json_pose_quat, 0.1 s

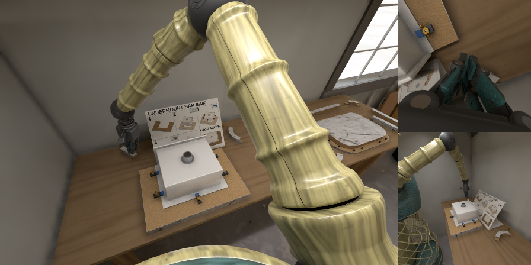R 762 90 1016, 8 8 -99, 61 79 11, 3. Base. Head -19 41. Camera 130 -27 1609, 71 -24 -66, -32 -95 0
{"arm": {"position": [0.762, 0.090, 1.016], "rotation": [0.024, 0.322, 0.945, 0.049], "gripper": 0.003}, "base": [0.000, 0.000, 0.000], "head": [-0.329, 0.720]}

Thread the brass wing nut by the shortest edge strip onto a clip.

{"arm": {"position": [0.751, 0.049, 1.041], "rotation": [0.008, 0.097, 0.994, 0.044], "gripper": 0.000}}
